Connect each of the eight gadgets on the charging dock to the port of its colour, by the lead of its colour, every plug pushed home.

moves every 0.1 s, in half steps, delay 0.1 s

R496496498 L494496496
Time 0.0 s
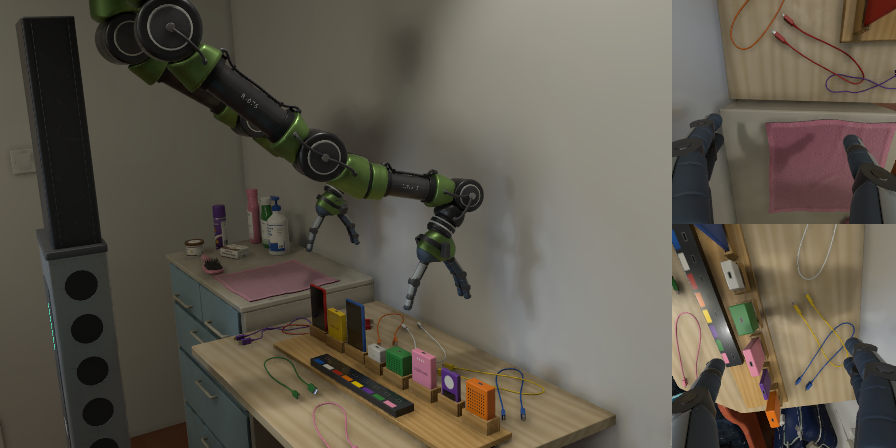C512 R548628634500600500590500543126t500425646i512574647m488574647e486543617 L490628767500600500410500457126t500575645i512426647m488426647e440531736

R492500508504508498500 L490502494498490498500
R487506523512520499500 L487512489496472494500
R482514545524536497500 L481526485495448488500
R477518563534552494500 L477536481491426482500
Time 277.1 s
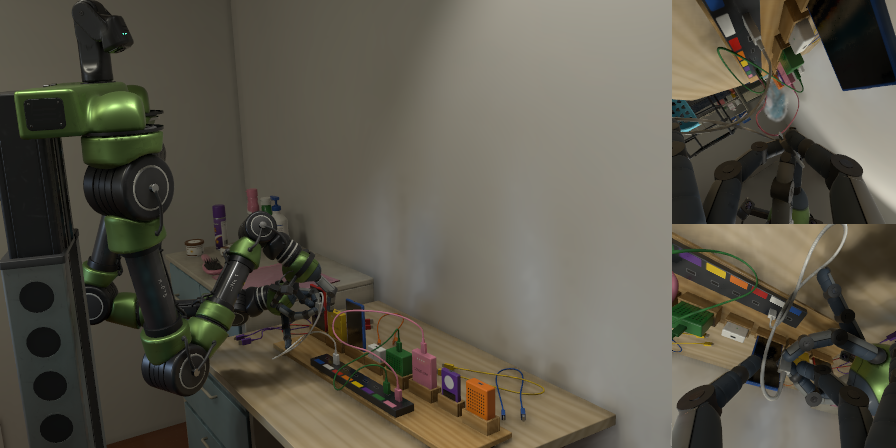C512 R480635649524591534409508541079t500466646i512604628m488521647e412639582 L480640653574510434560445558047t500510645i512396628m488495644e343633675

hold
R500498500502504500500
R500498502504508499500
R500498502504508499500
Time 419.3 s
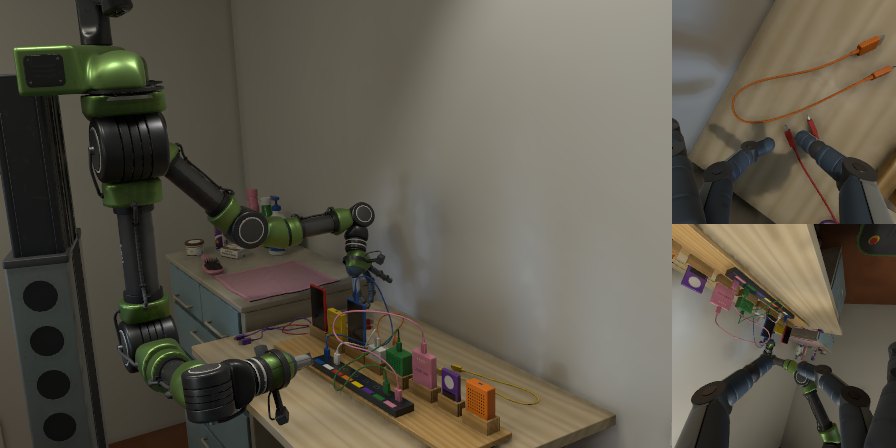C512 R469630551516539591407537501066t500479646i512603628m488521646e402623575 L514664736525597498446512417065t500521645i512396628m488483646e435598710

hold
hold
hold
hold
hold
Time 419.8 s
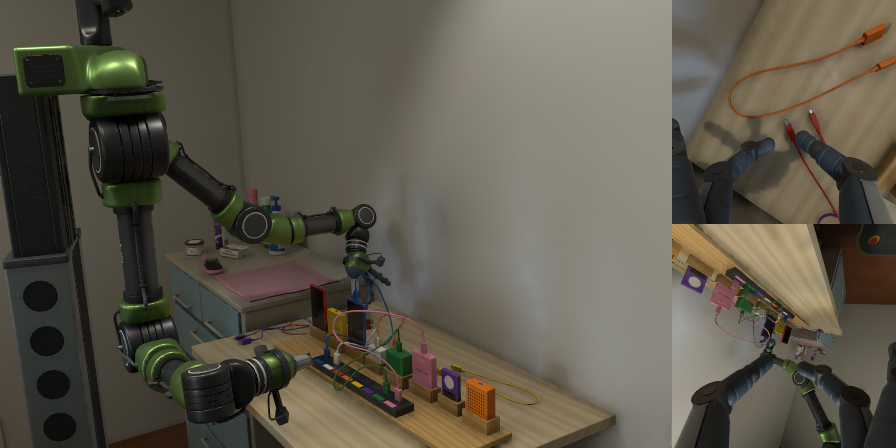C512 R469630551516539591407537500066t500479646i512603628m488521646e402623575 L514664737522597498446511417065t500521645i512396628m488483646e436597711

L498498498
L499500496
hold
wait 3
L496516499
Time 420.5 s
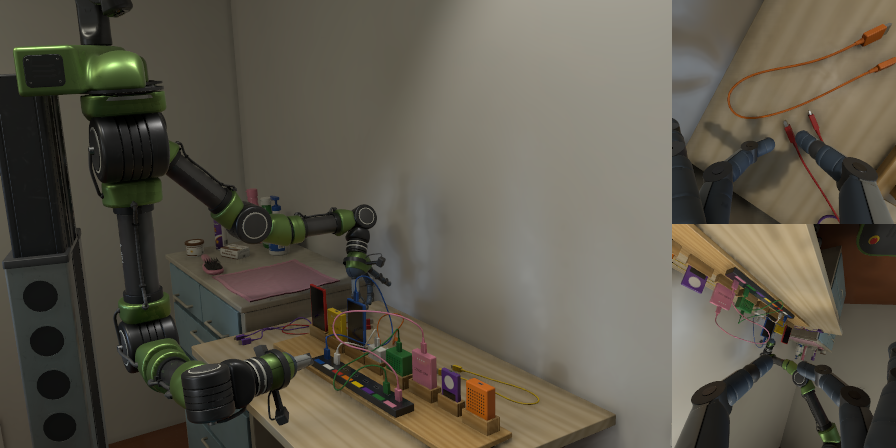C512 R469630551516539591407537500066t500479646i512603628m488521646e402623575 L514665736522597498446511417065t500521645i512396628m488483646e436597710

L495536495
L495548495
L497548494
L497542496
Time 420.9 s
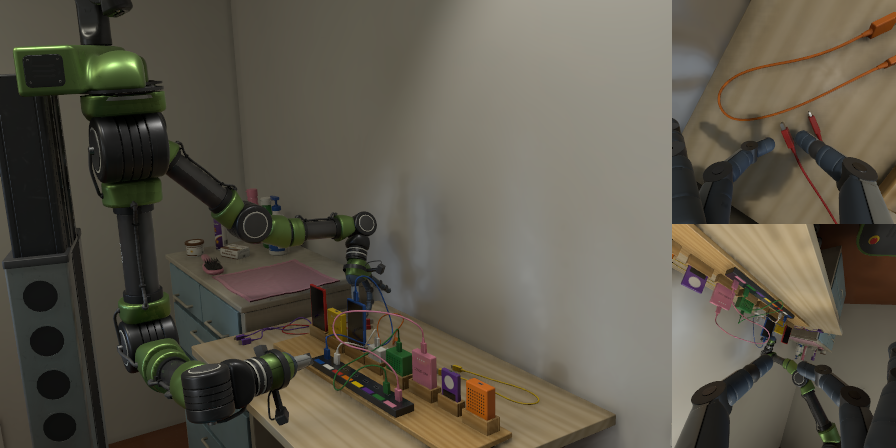C512 R469630551516539591407537501066t500479646i512603628m488521646e402623575 L514672736522597498446511417065t500521645i512396628m488483646e437596711

L497536496
L498524498
hold
hold
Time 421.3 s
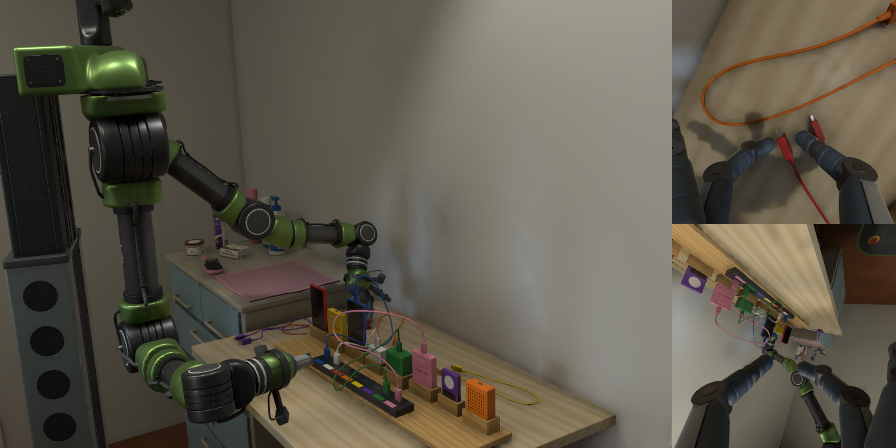C512 R469630551516539591407537501066t500479646i512603628m488521646e402623575 L514677735522597498446511417064t500521645i512396628m488483646e438595711

hold
Lt500500501
hold
Lt500497501m500514497
Lt500482499
Lt500484500
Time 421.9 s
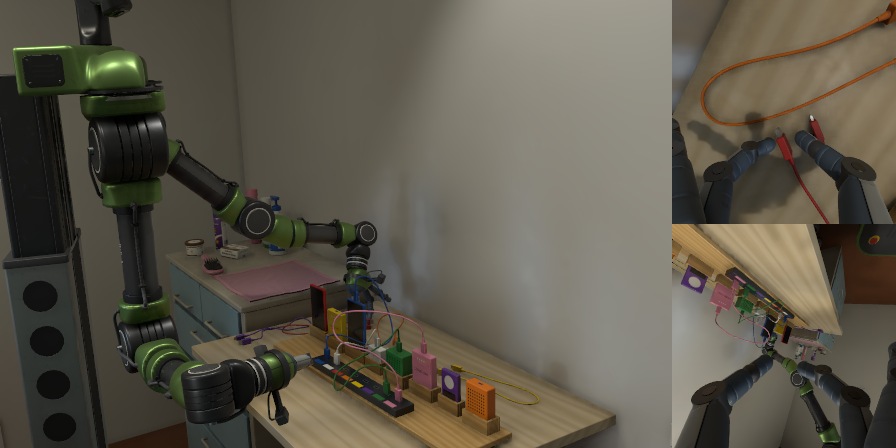C512 R469630551516539591407537501066t500479646i512603628m488521646e402623575 L514676735522597498446511417060t500519646i512396628m488489645e438594711

Lt500484500
Lt500481496m500509496
Lt500480493m500515493
Lt500483490m500522489
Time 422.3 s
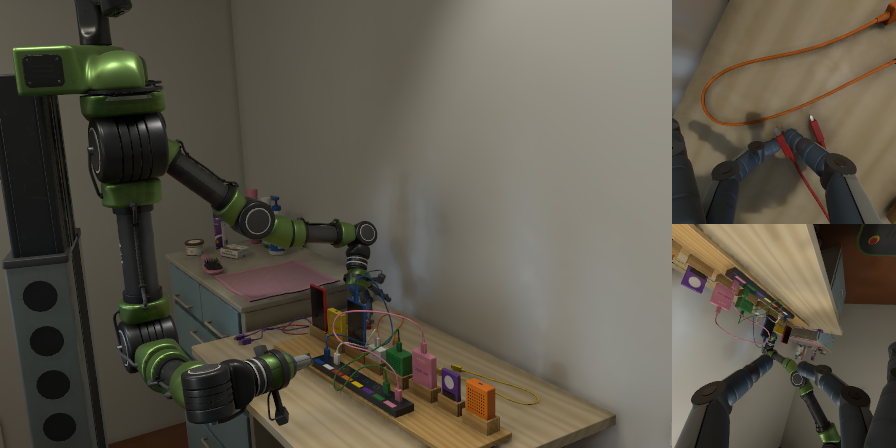C512 R469630551516539591407537501066t500479646i512603628m488521646e402623575 L514676735522597498446511417046t500506648i512396628m488489646e438594711

Lt500491492m500522489
Lt500499494
Lt500503495
Lt500501494
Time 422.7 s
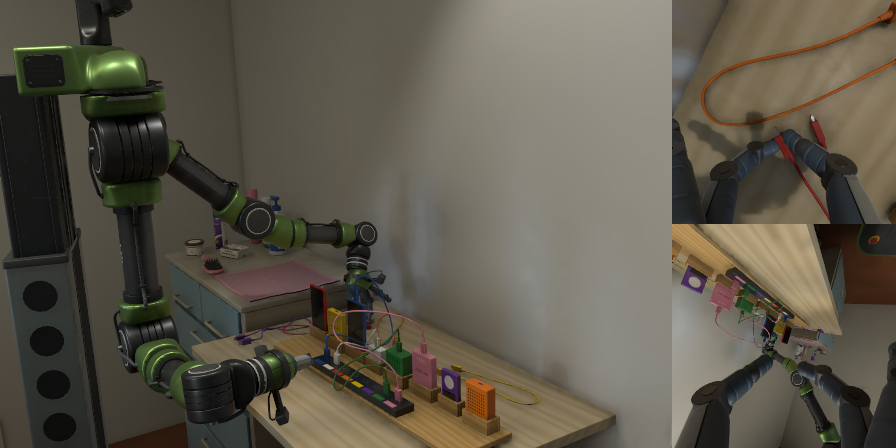C512 R470630551516539591407537500066t500479646i512603628m488521646e402623575 L514677735522597498446511417048t500510645i512396628m488493644e438594711

Lt500495494
hold
hold
R501498506495496497500 L498484498500498498500
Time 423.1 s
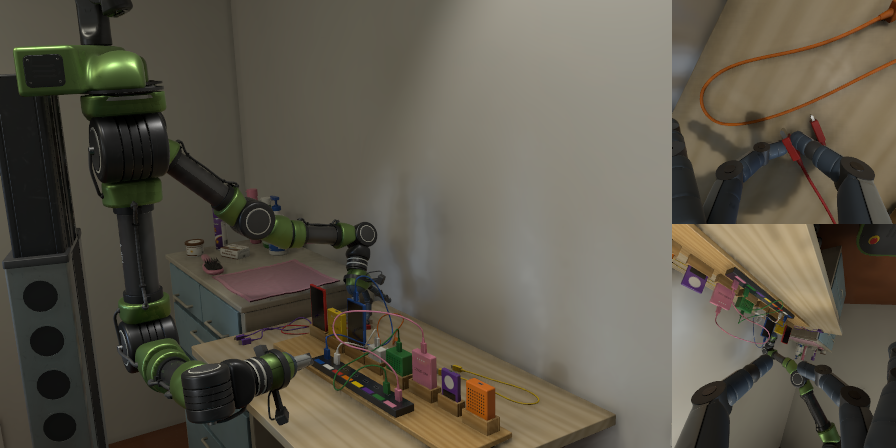C512 R469630551516539591407537501066t500479646i512603628m488521646e402623575 L514677735522597498446511417051t500515643i512396628m488498642e438595711

R505496515488490492500 L495470495499494496500
R514490536472476476500 L487458492498488488500
R522486559453462461500 L476452492495480483500
R531484576440450445500 L462452500492470477500
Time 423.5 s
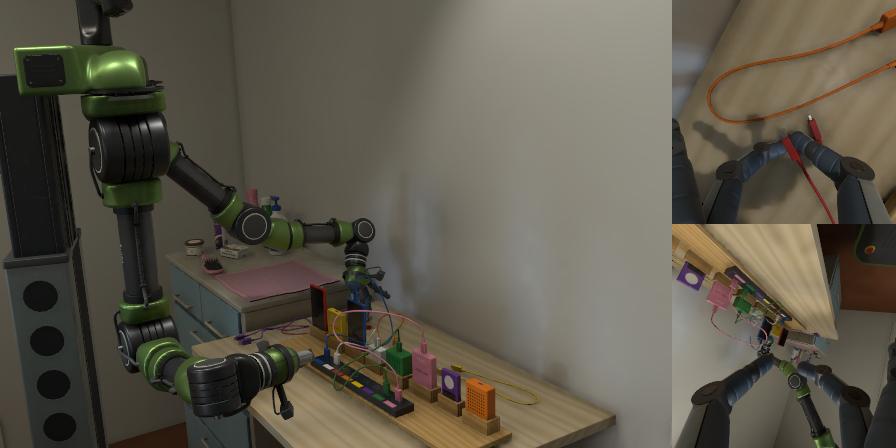C512 R471630555512547588411543489066t500479646i512603628m488521646e401623575 L513672734526597499450512414051t500515643i512396628m488498642e431602708

R537484585435444436500 L451454508490464475500
R539482587435440428500 L440454518490458475500
R541478586436440423500 L435452523488456476500
R542474584440440419500 L428450530488454476500
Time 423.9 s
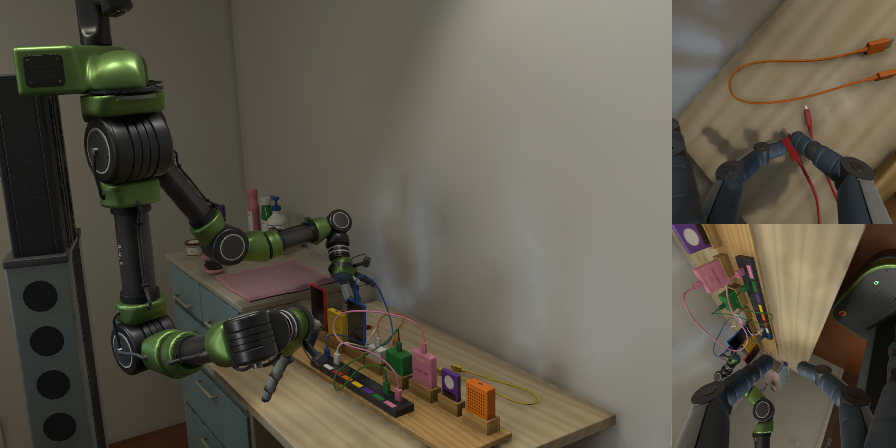C512 R477628569509574567442558443066t500479646i512603628m488521646e400623575 L505664736539592501471513405051t500515643i512396628m488498642e414613703

R544470584443438416500 L424446533486454478500
R544466584447438414500 L421444536484454478500
R545460586453438413500 L420440534484454478500
R541454586457438412500 L420438532483454481500
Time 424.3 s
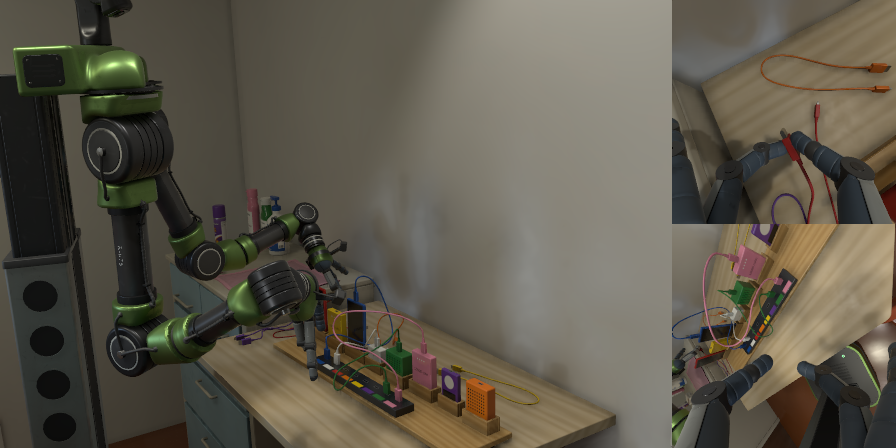C512 R486623583528585545497548412066t500479646i512603628m488521646e399623573 L493655742550586506500507400051t500515643i512396628m488498642e400619698

R537450589459436412500 L420434530483454481500
R533446590461436411500 L423432527481456481500
R528444593463436411500 L425432523481458481500
R522440596465436411500 L428430520481462481500
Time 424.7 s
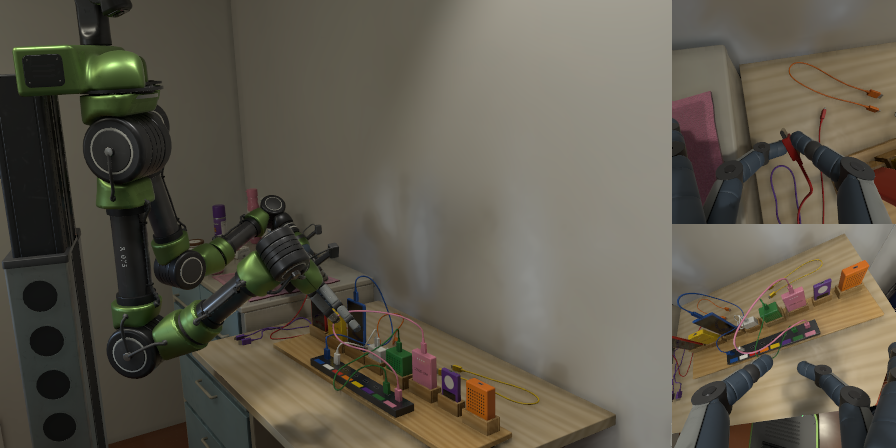C512 R493615598554574540547512413066t500479646i512603628m488521646e400623572 L479644747557581511526495404051t500515643i512396628m488498642e389622692

R517440599467436412500 L430428516481464481500
R509440600467436414500 L435426511481468481500
R501442601467434414500 L440426508479470481500
R491446601467434414500 L446424505481474481500
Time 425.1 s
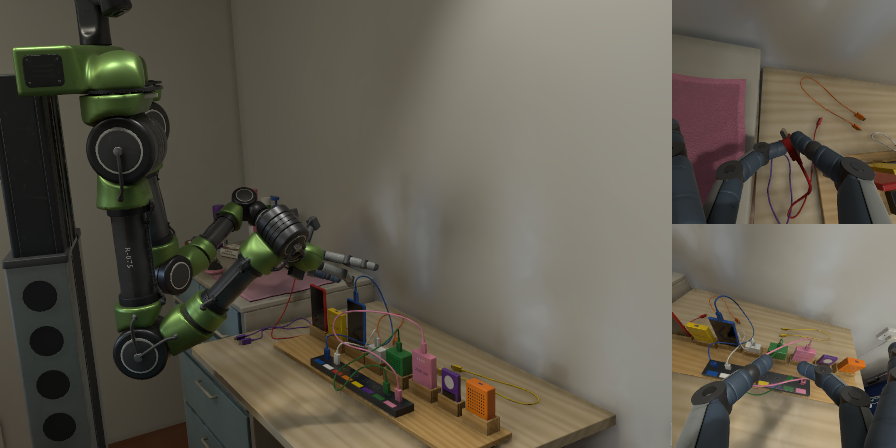C512 R496604615570550551571464439066t500479646i512603628m488521646e403623571 L468631750563576515544480413051t500515643i512396628m488498642e384623687

R485450602467432414500 L449422500481478481500
R476456601466432417500 L457420497482482479500
R472462602466430417500 L461418496482486479500
R466470601464430417500 L468416493482490479500
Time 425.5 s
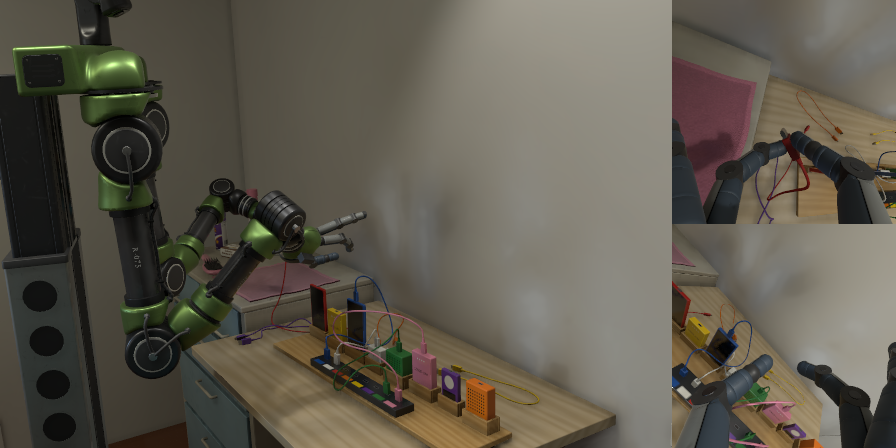C512 R494595634565528571558422478066t500479646i512603628m488521646e407623572 L460618751570570515552465422051t500515643i512396628m488498642e381623684

R462480600462428417500 L472414492485494480500
R458490598458428420500 L480410489487498480500
R455500597456428420500 L484408489488502480500
R453510595455428422500 L490404488490506477500
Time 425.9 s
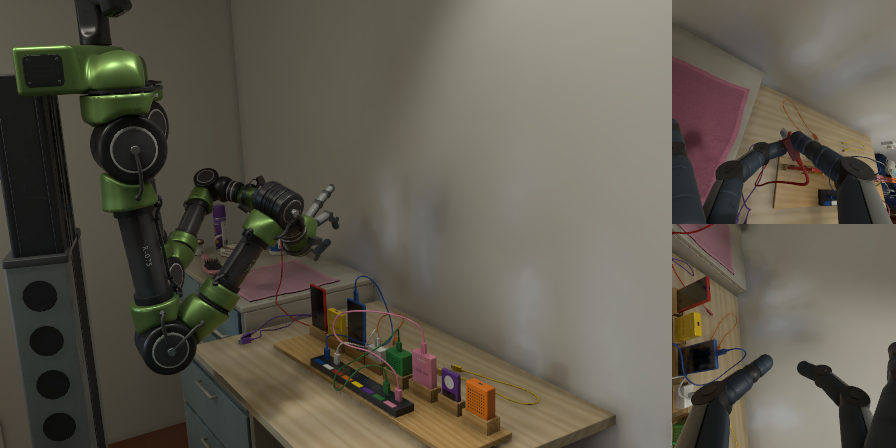C512 R487592652541520589515402515066t500479646i512603628m488521646e413623576 L456603749577562512550452428051t500515643i512396628m488498642e382623687

R452518591453428423500 L494400489494510477500
R454524589449428423500 L500396488498514478500
R454530589447430424500 L504390489500518478500
R456534588445430426500 L508384488504522477500
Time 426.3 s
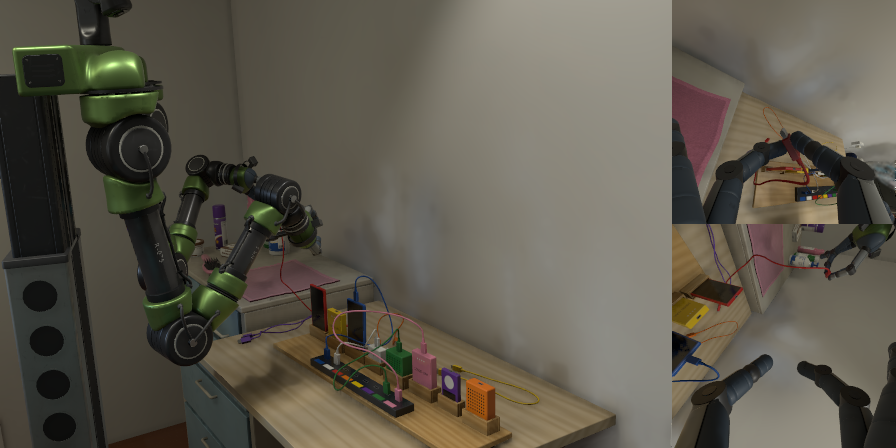C512 R479596668514534593460416537066t500479646i512603628m488521646e418621584 L455585747585552505539444427051t500515643i512396628m488498642e384622696

R456536588443430426500 L512376490508526474500
R456534588443432428500 L514368489512528474500
R454532587444434430500 L517362491514528473500
R450526587446438434500 L517356491516528475500
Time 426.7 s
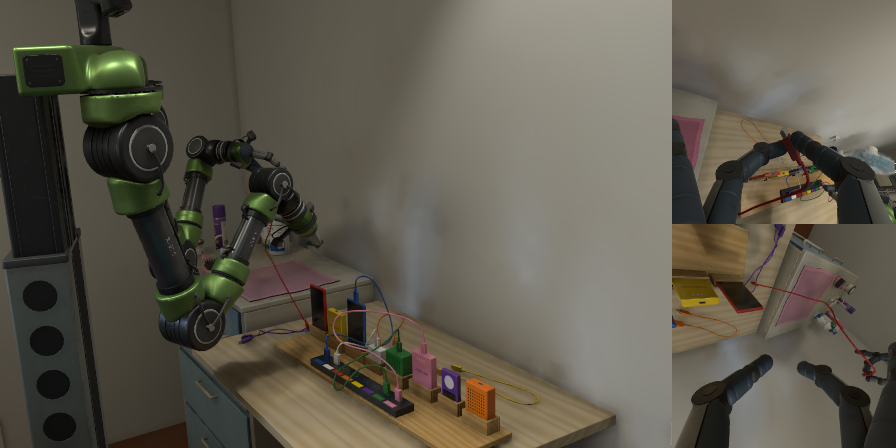C512 R472603684498562579416456532066t500479646i512603628m488521646e421619596 L458564746592539494519443420051t500515643i512396628m488498642e389617712

R447518586451442437500 L515354491518526475500
R443510585456446442500 L512352490518524475500
R441506583463450447500 L511354490518522475500
R440502577470458454500 L509364490516520477500
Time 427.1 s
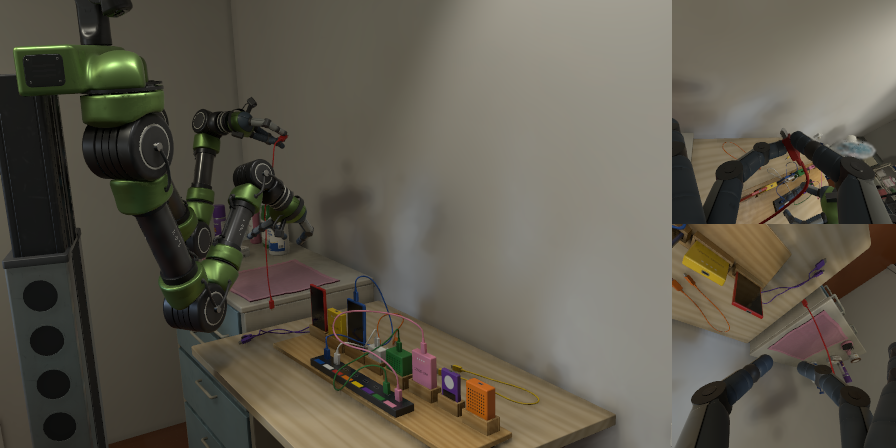C512 R464607697500581559401493510066t500479646i512603628m488521646e419616605 L461542745594529484501449414051t500515643i512396628m488498642e394609727

R442498566475464462500 L505378491515516479500
R450498551483474472500 L503404493511510482500
R461496535491482481500 L499430494508506487500
R477498518496490490500 L499460496505502491500
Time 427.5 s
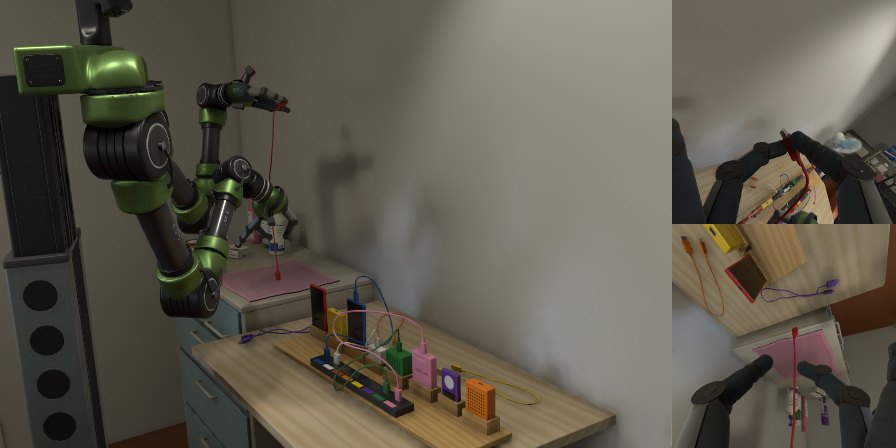C512 R454607710509589545403518485066t500479646i512603628m488521646e414612615 L462519744595518476485459410051t500515643i512396628m488498642e401595742

hold
hold
hold
L497498496
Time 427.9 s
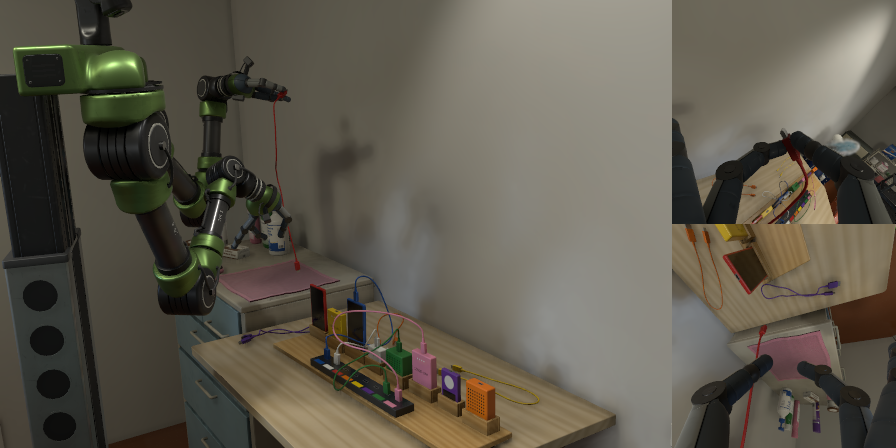C512 R452607711511589544404521482066t500479646i512603628m488521646e414612615 L462516744596516476484461410051t500515643i512396628m488498642e401594743

hold
hold
hold
R499498494 L497498494
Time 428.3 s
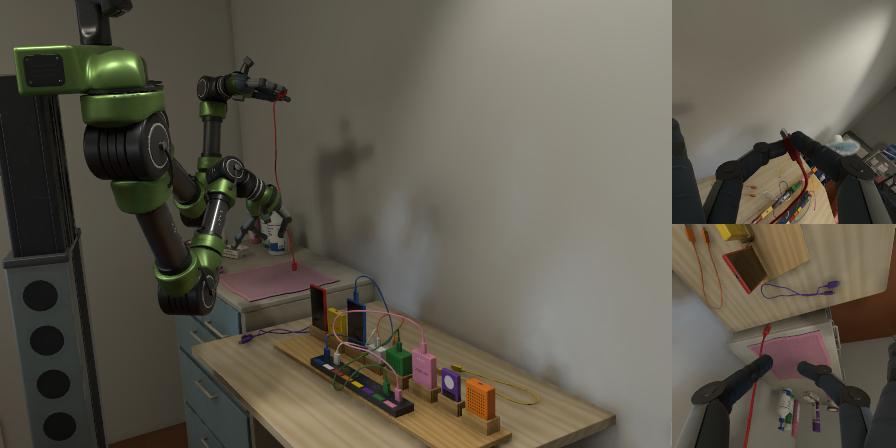C512 R452607711511589544404520482066t500479646i512603628m488521646e414612615 L462516744596516476484461410051t500515643i512396628m488498642e401594743

R499500492
L497498494
hold
hold
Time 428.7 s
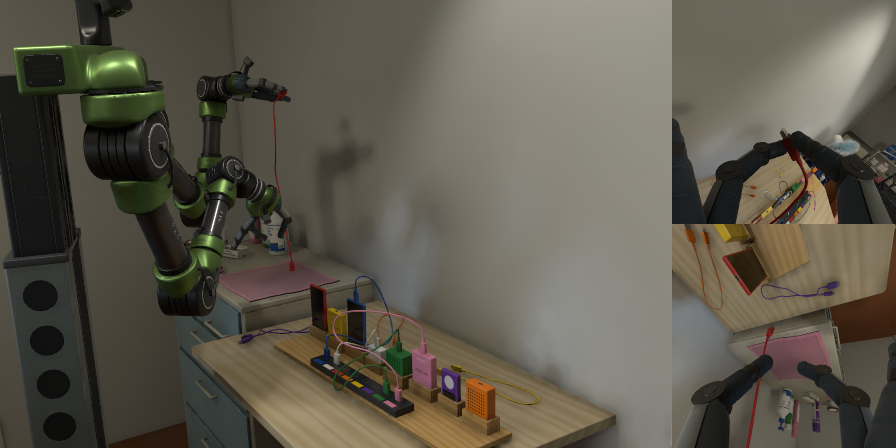C512 R452607711510589544404520482066t500479646i512603628m488521646e414612615 L462516743596516476484461410051t500515643i512396628m488498642e401594743

hold
hold
hold
hold
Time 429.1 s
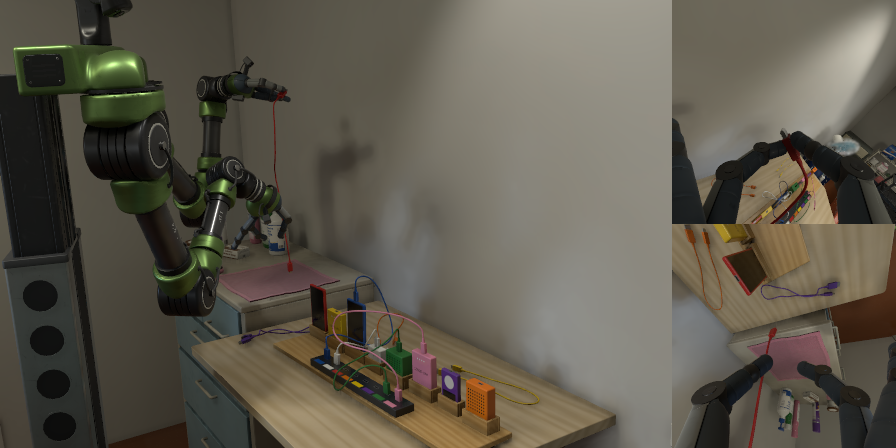C512 R452607711510589544404520482066t500479646i512603628m488521646e414612615 L462516744596516476484461410051t500515643i512396628m488498642e401594743

hold
hold
hold
hold
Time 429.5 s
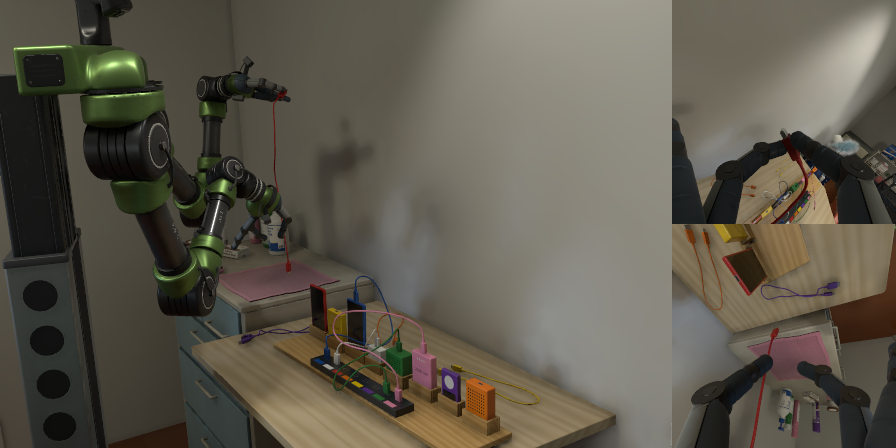C512 R452607711510589544404520482066t500479646i512603628m488521646e414612615 L462516743596516476484461410051t500515643i512396628m488498642e401594743

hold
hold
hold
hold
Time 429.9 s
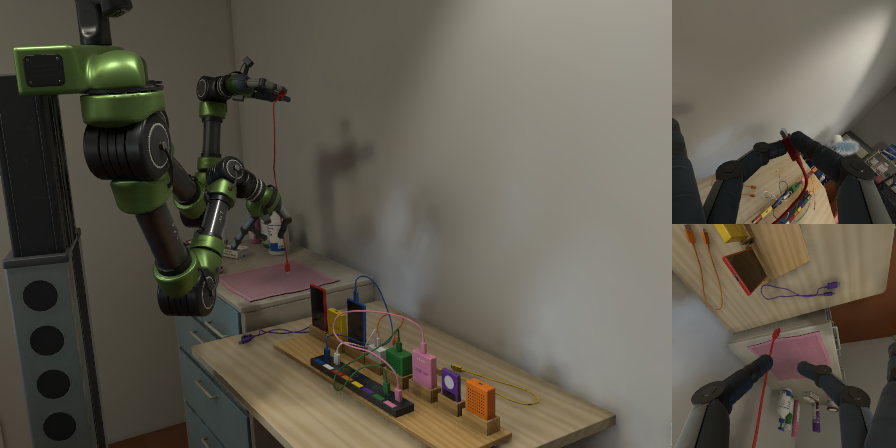C512 R452607711510589544404520482066t500479646i512603628m488521646e414612615 L462516743596516476484461410051t500515643i512396628m488498642e401594743

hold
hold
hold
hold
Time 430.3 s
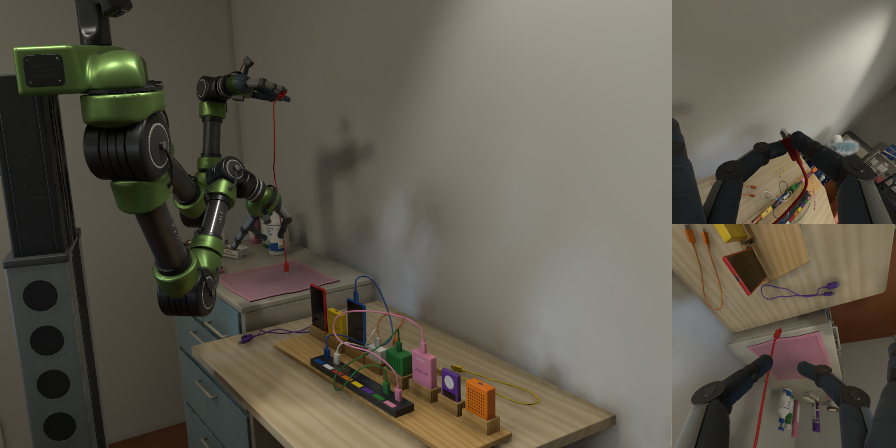C512 R452607711510589544404520482066t500479646i512603628m488521646e414612615 L462516743596516476484461410051t500515643i512396628m488498642e401594743

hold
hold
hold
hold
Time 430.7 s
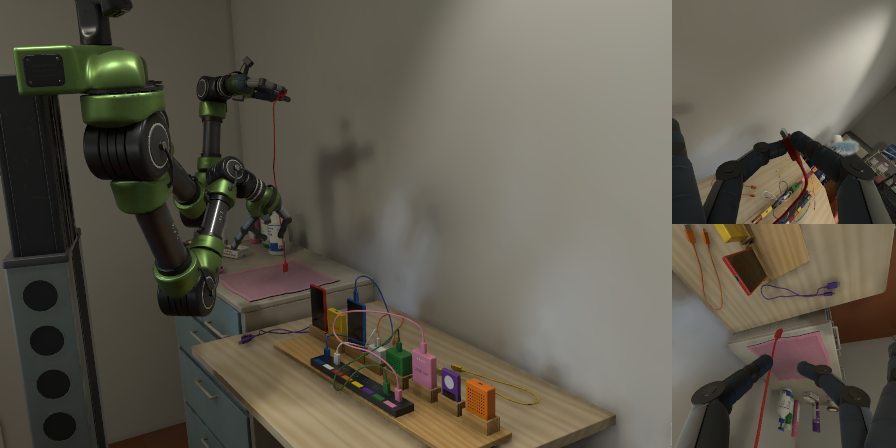C512 R452607711510589544404520482066t500479646i512603628m488521646e414612615 L462516743596516476484461410051t500515643i512396628m488498642e401594743

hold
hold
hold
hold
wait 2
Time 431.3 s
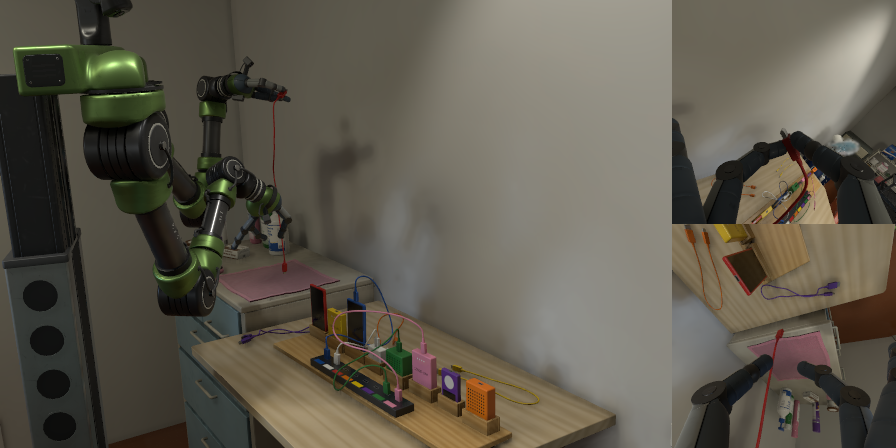C512 R452607711510589544404520482066t500479646i512603628m488521646e414612615 L462516743596516476484461410051t500515643i512396628m488498642e401594743

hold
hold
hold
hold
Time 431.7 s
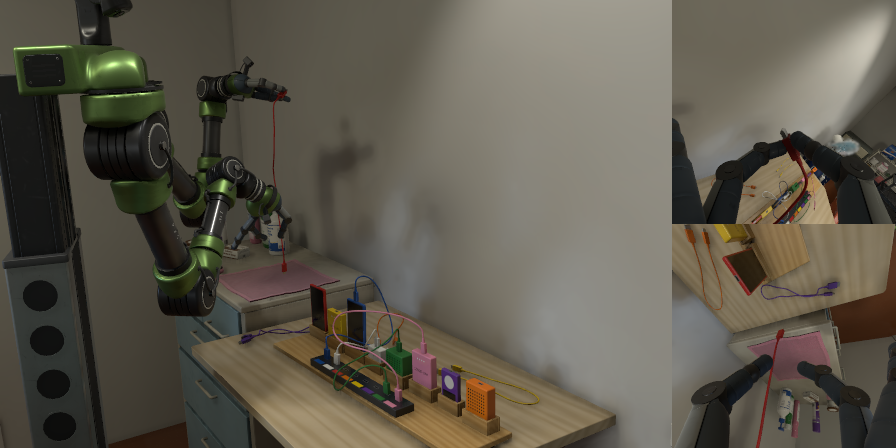C512 R452607711510589544404520482066t500479646i512603628m488521646e414612615 L462516743596516476484461410051t500515643i512396628m488498642e401594743

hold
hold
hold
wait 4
R505512507507494503500 L505498493500516500500
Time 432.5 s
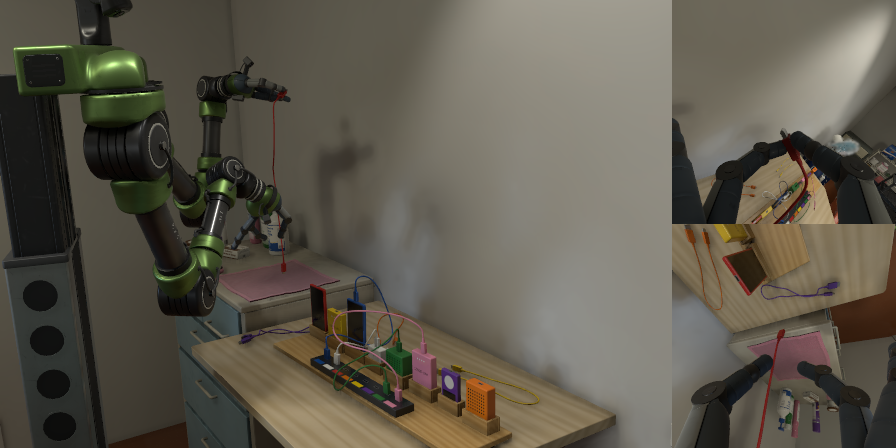C512 R452607711510589544404520482066t500479646i512603628m488521646e414612615 L462516743596516476484461410051t500515643i512396628m488498642e401594743

R511530518511484506500 L515498491500532500500
R519560531508466511500 L526498487500554500500
R526584534500452512500 L534498482500568500500
R529594515499448506500 L531498481502568500500
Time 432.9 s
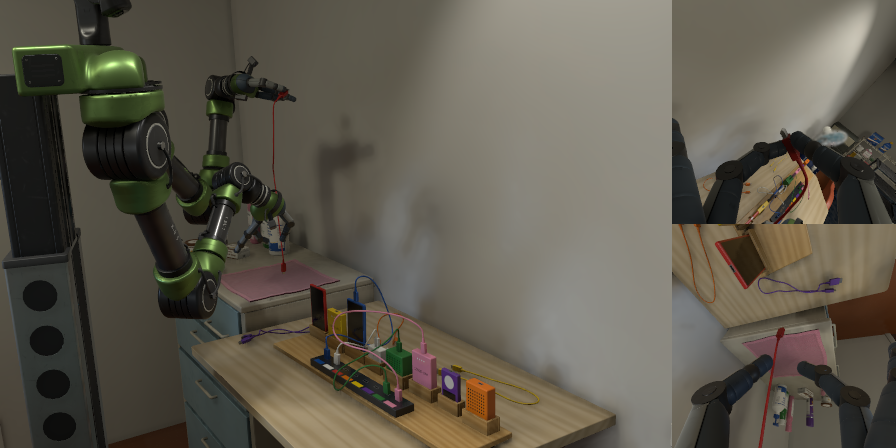C512 R454614715501588548406517471066t500479646i512603628m488521646e417613612 L465516742589516457465461415051t500515643i512396628m488498642e408589745

R527590493504456501500 L523498482502556500500
R520572487508470497500 L512496486502534500500
R511550490 L502496488500516500500
R504526497506494497500 L497496492
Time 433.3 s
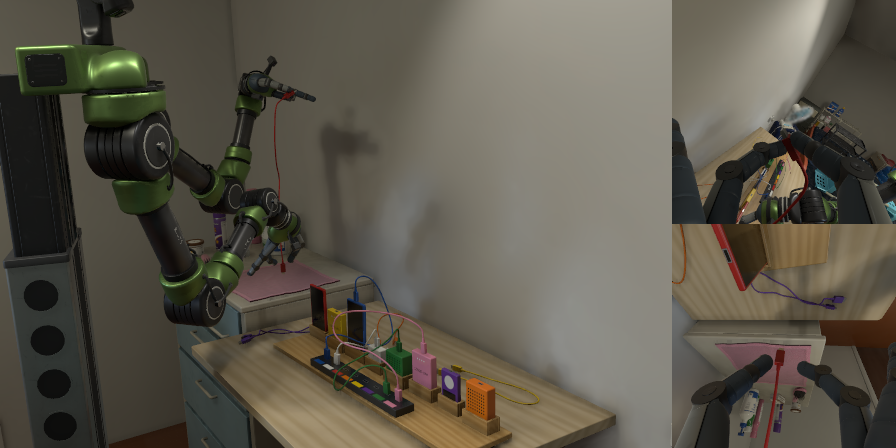C512 R458628716488587548415517449066t500479646i512603628m488521646e419616605 L469516739571516432441461429051t500515643i512396628m488498642e416584746

hold
hold
R500500500500500500500
hold
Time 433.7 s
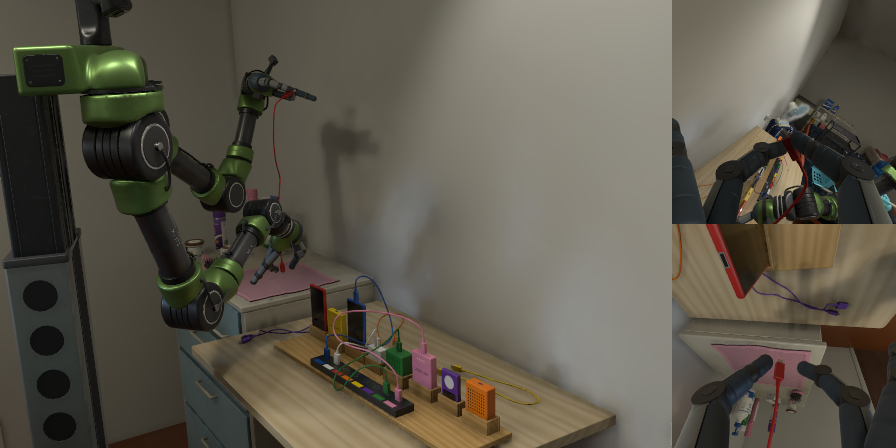C512 R459631716489586549416518448066t500479646i512603628m488521646e418616605 L468515739571516431440461430051t500515643i512396628m488498642e416584746

hold
hold
hold
hold
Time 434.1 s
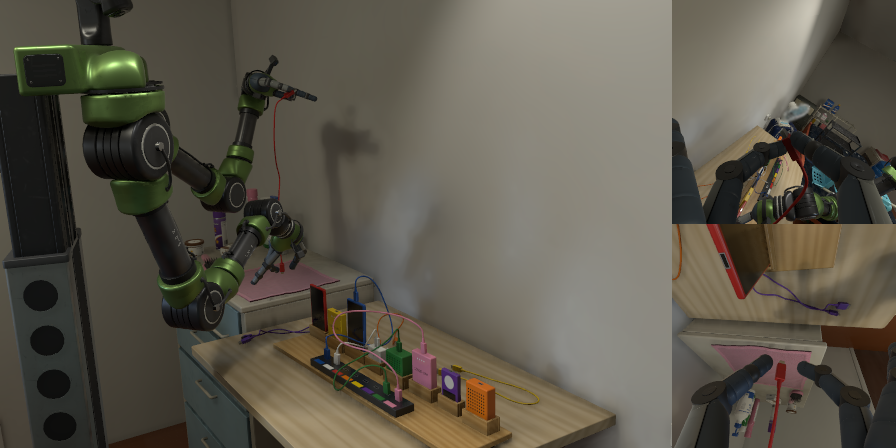C512 R459631716488586549416518448066t500479646i512603628m488521646e419616605 L469515739571516431441461430051t500515643i512396628m488498642e416584746

hold
hold
R497498496
hold
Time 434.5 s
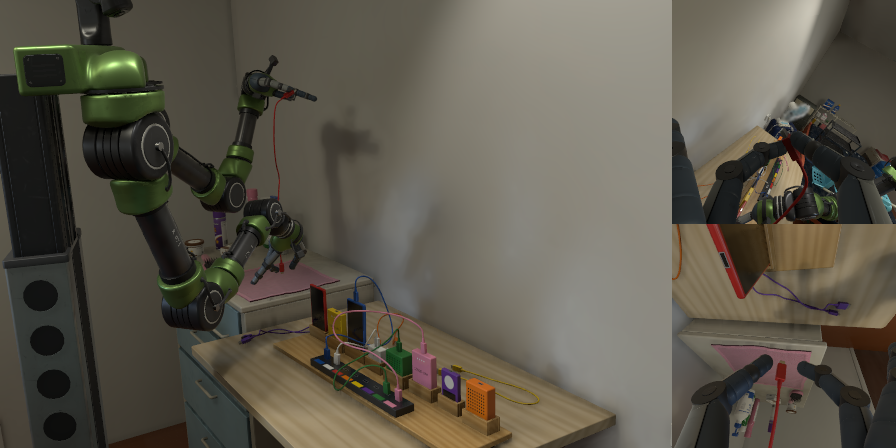C512 R459631716488586549416518448066t500479646i512603628m488521646e419616605 L469516739571516431441461430051t500515643i512396628m488498642e416584746

hold
hold
hold
L497498496
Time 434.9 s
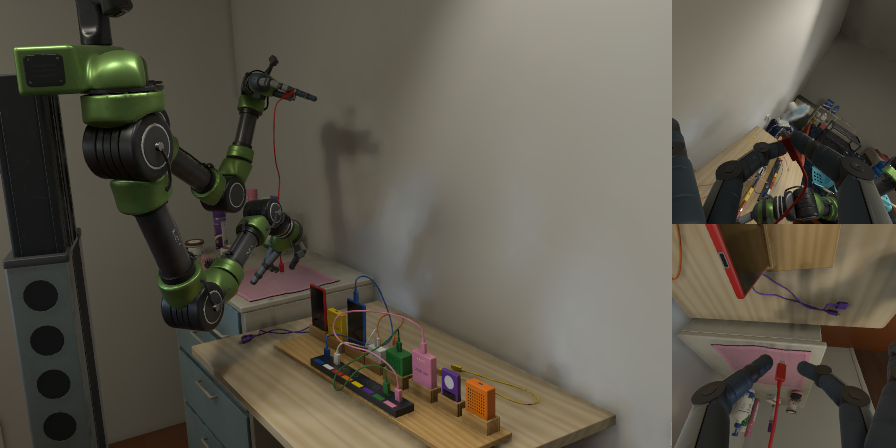C512 R459631716488586549416518448066t500479646i512603628m488521646e418616605 L469516739571516431441461430051t500515643i512396628m488498642e416584746

hold
hold
hold
hold
